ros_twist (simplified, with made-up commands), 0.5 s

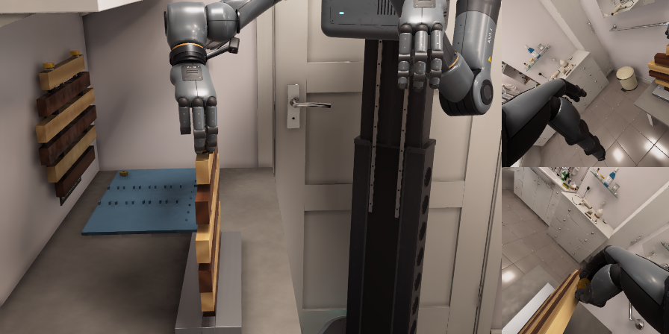R 699 -76 353, 1 0 -100, 73 68 1, 21, tips 17 26 124, 25 64 125, 6 64 125, -13 40 67. L 509 216 464, 0 0 -100, -94 -33 0, 96, tips 17 13 122, 29 -106 123, 6 -107 125, -18 -107 121. Camera 1424 490 627, -79 -51 -33, -54 84 -2

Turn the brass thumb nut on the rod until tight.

right_twist: {linear: {x: 0.000, y: 0.000, z: 0.001}, angular: {x: -0.01, y: 0.02, z: -0.89}}
right_gripper: {position: 0.003}
right_thumb: {thumb_x: 0.002, thumb_y: 0.024, thumb_z: -0.007}
right_index: {index_x: -0.001, index_y: -0.007, index_z: -0.003}
right_middle: {middle_x: 0.000, middle_y: -0.006, middle_z: -0.005}
right_ring: {ring_x: 0.000, ring_y: 0.000, ring_z: -0.007}
left_twist: {linear: {x: 0.000, y: 0.000, z: 0.000}, angular: {x: 0.00, y: 0.00, z: 0.00}}
left_gripper: {position: 0.096}
left_thumb: {thumb_x: 0.000, thumb_y: 0.000, thumb_z: 0.000}
left_index: {index_x: 0.000, index_y: 0.000, index_z: 0.000}
left_middle: {middle_x: 0.000, middle_y: 0.000, middle_z: 0.000}
left_ring: {ring_x: 0.000, ring_y: 0.000, ring_z: 0.000}
